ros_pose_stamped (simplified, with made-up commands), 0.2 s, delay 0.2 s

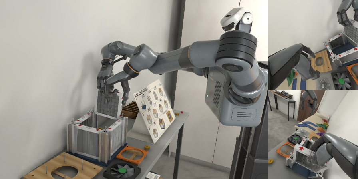R 608 -163 303, -22 7 -97, 38 93 -2, 16, tips 17 28 124, 25 59 125, 6 60 125, -14 60 121. L 560 119 354, 0 -1 -100, -98 20 0, 31, tips 17 -13 124, 26 -79 125, 6 -43 74, -13 -40 67. Base. Camera 502 1084 697, -1 -96 -29, -100 0 6
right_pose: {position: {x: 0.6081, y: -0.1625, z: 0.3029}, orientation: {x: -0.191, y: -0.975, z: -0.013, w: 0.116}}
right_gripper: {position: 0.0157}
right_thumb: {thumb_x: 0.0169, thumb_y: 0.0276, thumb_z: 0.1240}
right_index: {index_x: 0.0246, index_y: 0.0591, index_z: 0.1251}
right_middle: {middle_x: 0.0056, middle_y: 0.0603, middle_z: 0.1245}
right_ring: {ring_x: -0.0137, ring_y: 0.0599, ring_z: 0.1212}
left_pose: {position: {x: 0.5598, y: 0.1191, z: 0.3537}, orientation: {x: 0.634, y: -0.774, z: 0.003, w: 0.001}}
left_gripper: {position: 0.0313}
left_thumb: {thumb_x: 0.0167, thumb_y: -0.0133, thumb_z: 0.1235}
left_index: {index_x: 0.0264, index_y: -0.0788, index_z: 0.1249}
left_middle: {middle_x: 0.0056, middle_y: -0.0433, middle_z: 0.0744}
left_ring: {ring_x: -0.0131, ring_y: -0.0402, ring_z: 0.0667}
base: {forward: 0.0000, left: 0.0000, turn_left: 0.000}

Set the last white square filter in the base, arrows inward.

right_pose: {position: {x: 0.6135, y: -0.1656, z: 0.2951}, orientation: {x: -0.191, y: -0.972, z: -0.015, w: 0.134}}
right_gripper: {position: 0.0008}
right_thumb: {thumb_x: 0.0185, thumb_y: 0.0404, thumb_z: 0.1210}
right_index: {index_x: 0.0237, index_y: 0.0510, index_z: 0.1223}
right_middle: {middle_x: 0.0056, middle_y: 0.0587, middle_z: 0.1236}
right_ring: {ring_x: -0.0137, ring_y: 0.0586, ring_z: 0.1208}
left_pose: {position: {x: 0.5595, y: 0.1192, z: 0.3538}, orientation: {x: 0.634, y: -0.774, z: 0.003, w: 0.001}}
left_thumb: {thumb_x: 0.0163, thumb_y: -0.0134, thumb_z: 0.1235}
left_index: {index_x: 0.0264, index_y: -0.0792, index_z: 0.1249}
left_middle: {middle_x: 0.0056, middle_y: -0.0437, middle_z: 0.0742}
left_ring: {ring_x: -0.0133, ring_y: -0.0402, ring_z: 0.0668}
